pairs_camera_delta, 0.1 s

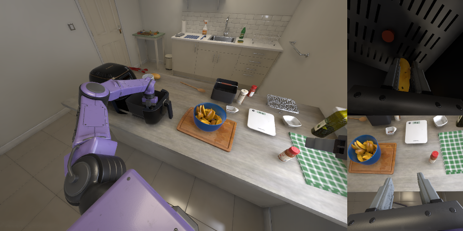R 398 80 304, 18 9 98, 96 21 -20, 50. L -161 -19 829, -3 83 56, 99 11 -10, 24. Base. Head 38 46. Camera 644, 0 -70 -72

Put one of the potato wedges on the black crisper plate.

R: position x=+0 y=-1 z=+1 | L: position x=+0 y=+2 z=+1 rotation rx=+0.0 ry=+0.4 rz=-0.3 grip=+15 | base forward=+0 left=+0 turn_left=+0.0 | head pan=-0.1 tilt=+0.0
